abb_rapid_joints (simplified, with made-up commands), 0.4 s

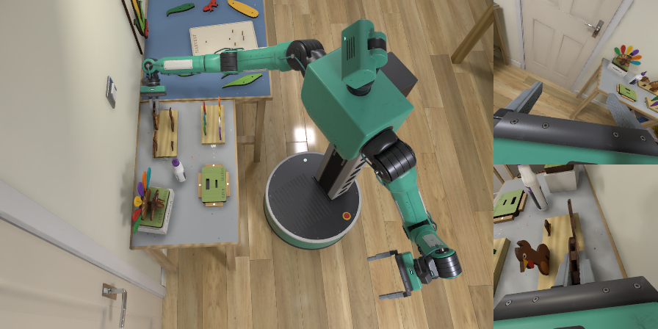R joints 29 43 5 42 -91 90 -98, 610 -591 84, 41 71 -57, 87 -49 0, 12. L joints -15 30 76 132 -84 98 -13, 319 520 404, 82 -35 -45, -29 -94 19, 110. Torso joints 790. Base. Camera 776 442 1734, -22 -33 -92, -85 53 1
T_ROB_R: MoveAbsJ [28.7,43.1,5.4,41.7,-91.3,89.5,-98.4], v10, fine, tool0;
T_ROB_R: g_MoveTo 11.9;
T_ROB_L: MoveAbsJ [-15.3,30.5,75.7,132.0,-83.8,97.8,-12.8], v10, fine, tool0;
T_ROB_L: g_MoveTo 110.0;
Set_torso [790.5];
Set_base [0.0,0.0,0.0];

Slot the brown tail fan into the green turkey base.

T_ROB_R: MoveAbsJ [25.9,43.9,8.8,50.8,-91.5,91.5,-91.3], v150, fine, tool0;
T_ROB_R: g_MoveTo 0.3;
T_ROB_L: MoveAbsJ [-15.3,30.4,75.8,132.0,-83.8,97.9,-12.9], v10, fine, tool0;
